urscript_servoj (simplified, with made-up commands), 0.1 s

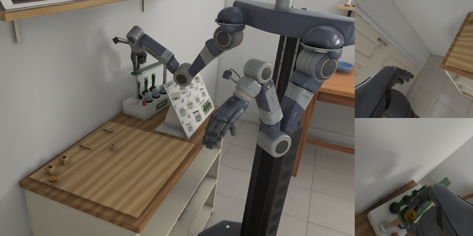R joints 69 47 -17 75 -23 -107 63, 257 -694 275, 1 0 -100, -63 -78 -1, 20, tips 14 28 124, 24 64 125, 6 64 125, -10 42 56, -22 42 51. L joints -13 26 1 126 -8 -115 6, 429 146 325, 0 0 -100, -100 0 0, 96, tips 15 12 123, 21 -106 124, 4 -106 125, -13 -107 122, -28 -104 102. Torso joints 776. Base. Camera 1089 778 835, -54 -71 -45, -81 59 5
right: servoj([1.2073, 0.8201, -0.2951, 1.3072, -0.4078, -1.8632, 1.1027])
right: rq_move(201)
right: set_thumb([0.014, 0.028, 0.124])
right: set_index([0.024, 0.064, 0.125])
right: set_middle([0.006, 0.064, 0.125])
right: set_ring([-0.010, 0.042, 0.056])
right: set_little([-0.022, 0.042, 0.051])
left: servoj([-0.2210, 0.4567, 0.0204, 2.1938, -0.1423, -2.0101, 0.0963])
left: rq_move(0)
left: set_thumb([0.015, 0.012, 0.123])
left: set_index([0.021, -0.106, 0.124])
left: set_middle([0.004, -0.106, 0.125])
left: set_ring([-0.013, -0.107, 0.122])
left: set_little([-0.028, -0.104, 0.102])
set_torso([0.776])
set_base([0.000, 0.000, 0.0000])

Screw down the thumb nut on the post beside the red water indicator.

right: servoj([1.1618, 0.8692, -0.2709, 1.2122, -0.4661, -1.9305, 1.2473])
right: rq_move(241)
right: set_thumb([0.016, 0.039, 0.122])
right: set_index([0.023, 0.058, 0.123])
right: set_middle([0.006, 0.060, 0.123])
right: set_ring([-0.011, 0.042, 0.056])
right: set_little([-0.021, 0.042, 0.051])
left: servoj([-0.2205, 0.4560, 0.0208, 2.1967, -0.1418, -2.0118, 0.0957])
set_base([0.000, 0.000, -0.0001])
